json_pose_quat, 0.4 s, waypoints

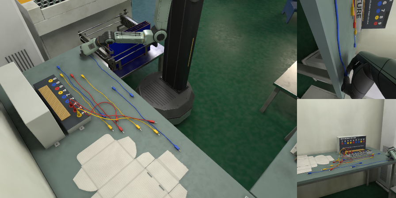R 528 -333 770, 0 -79 -61, 100 -1 0, 0, tips 22 42 128, 25 69 131, 8 52 77, -13 50 70. Base. Camera 999 916 1761, -41 -48 -78, -76 66 0
{"arm": {"position": [0.528, -0.333, 0.770], "rotation": [0.310, 0.638, 0.633, -0.311], "gripper": 0.000, "thumb": [0.022, 0.042, 0.128], "index": [0.025, 0.069, 0.131], "middle": [0.008, 0.052, 0.077], "ring": [-0.013, 0.050, 0.070]}, "base": [0.000, 0.000, 0.000]}

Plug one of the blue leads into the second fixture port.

{"arm": {"position": [0.548, -0.308, 0.812], "rotation": [0.284, 0.663, 0.636, -0.275], "thumb": [0.025, 0.055, 0.121], "index": [0.027, 0.055, 0.122], "middle": [0.008, 0.053, 0.074], "ring": [-0.013, 0.052, 0.066]}}
